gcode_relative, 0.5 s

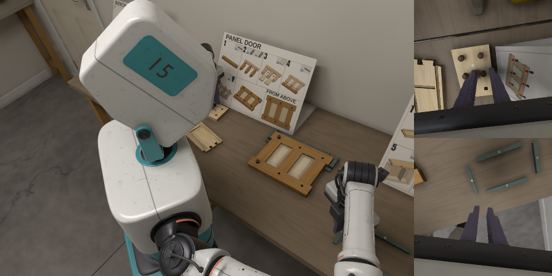R 442 -250 137, 1 0 -100, 4 -100 0, 18. L 357 512 30, 0 0 -100, 87 49 0, 28. Base. Camera 92 -547 994, 13 67 -73, 93 -34 -15

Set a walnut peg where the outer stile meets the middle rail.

T2 G91 G1 X0.0 Y0.0 Z-0.8 A0.0 B0.0 C0.0 S0.0
